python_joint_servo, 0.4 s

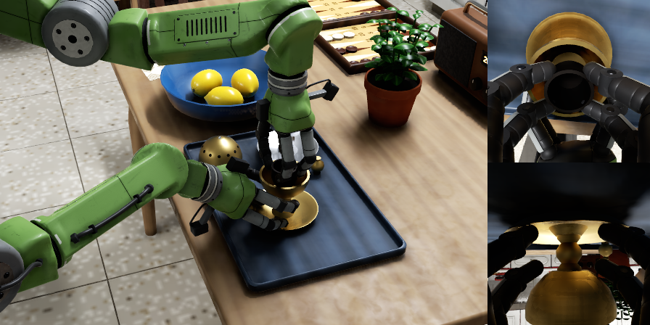R joints -40 -5 -8 103 141 46 112, 491 57 37, 77 28 -58, -34 94 0, 51, tips 19 -33 147, 18 33 147, -18 32 147, -18 -33 147. L joints -17 -8 68 39 137 123 -102, 507 63 104, 0 0 -100, 23 -97 0, 22, tips 19 19 145, 18 -19 145, -18 -19 145, -18 19 145. Torso joints 735. Camera 267 -811 754, 16 80 -58, 98 -20 -1
right.servo_j([-0.706, -0.089, -0.142, 1.790, 2.462, 0.805, 1.952])
right.gripper.move(0.051)
right.move_thumb(0.019, -0.033, 0.147)
right.move_index(0.018, 0.033, 0.147)
right.move_middle(-0.018, 0.032, 0.147)
right.move_ring(-0.018, -0.033, 0.147)
left.servo_j([-0.305, -0.136, 1.183, 0.685, 2.393, 2.152, -1.782])
left.gripper.move(0.022)
left.move_thumb(0.019, 0.019, 0.145)
left.move_index(0.018, -0.019, 0.145)
left.move_middle(-0.018, -0.019, 0.145)
left.move_ring(-0.018, 0.019, 0.145)
torso.move(0.735)

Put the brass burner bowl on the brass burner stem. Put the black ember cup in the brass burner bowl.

right.servo_j([-0.708, -0.085, -0.149, 1.773, 2.457, 0.804, 1.960])
right.gripper.move(0.059)
right.move_index(0.018, 0.042, 0.148)
right.move_middle(-0.018, 0.033, 0.147)
left.servo_j([-0.303, -0.153, 1.277, 0.565, 2.439, 2.076, -2.645])
left.gripper.move(0.007)
left.move_thumb(0.018, 0.009, 0.141)
left.move_index(0.019, -0.001, 0.138)
left.move_middle(-0.017, -0.002, 0.139)
left.move_ring(-0.017, 0.001, 0.138)
